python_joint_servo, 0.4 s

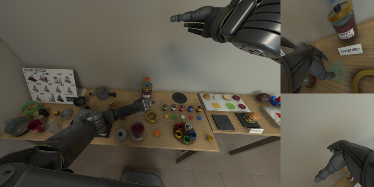R joints 99 50 -64 131 47 -72 153, 500 -66 672, 51 84 -17, 84 -53 -11, 81, tips 13 -10 103, 18 89 104, 3 90 105, -11 90 102, -24 88 86. L joints 46 10 -75 63 11 -77 102, 576 67 68, 4 -5 -100, -78 -63 0, 25, tips 13 -14 105, 12 -65 105, 5 -37 63, -8 -34 56, -18 -33 50. Torso joints 881. Camera 132 8 748, 65 8 -75, 12 -99 0
right.servo_j([1.734, 0.878, -1.119, 2.281, 0.826, -1.252, 2.676])
right.gripper.move(0.081)
right.move_thumb(0.013, -0.010, 0.103)
right.move_index(0.018, 0.089, 0.104)
right.move_middle(0.003, 0.090, 0.105)
right.move_ring(-0.011, 0.090, 0.102)
right.move_little(-0.024, 0.088, 0.086)
left.servo_j([0.810, 0.170, -1.311, 1.101, 0.185, -1.337, 1.785])
left.gripper.move(0.025)
left.move_thumb(0.013, -0.014, 0.105)
left.move_index(0.012, -0.065, 0.105)
left.move_middle(0.005, -0.037, 0.063)
left.move_ring(-0.008, -0.034, 0.056)
left.move_little(-0.018, -0.033, 0.050)
torso.move(0.881)

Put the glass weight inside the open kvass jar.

left.servo_j([0.797, 0.111, -1.342, 0.948, 0.170, -1.233, 1.810])
left.gripper.move(0.024)
left.move_thumb(0.012, -0.014, 0.104)
left.move_little(-0.017, -0.032, 0.050)
